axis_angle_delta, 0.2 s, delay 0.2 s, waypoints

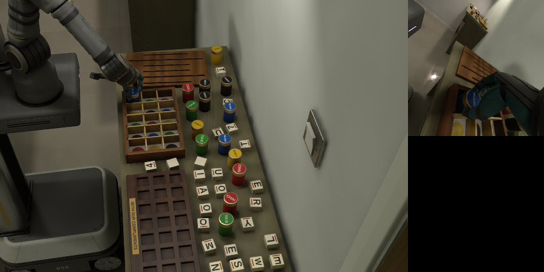R 350 -61 63, 0 0 -100, 52 86 0, 35, tips 13 14 105, 18 63 105, 3 62 106. Base. Camera 338 -1231 1139, 14 66 -74, 98 -18 3

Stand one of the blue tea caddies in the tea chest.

position: 0.6 0.3 1.8; rotation: -0.33 0.16 -0.93 0.3; gripper: 4.7; thumb: 0.0 -0.5 0.0; index: 0.0 0.5 0.0; middle: 0.0 0.7 0.0
base: 0.0 0.0 0.0
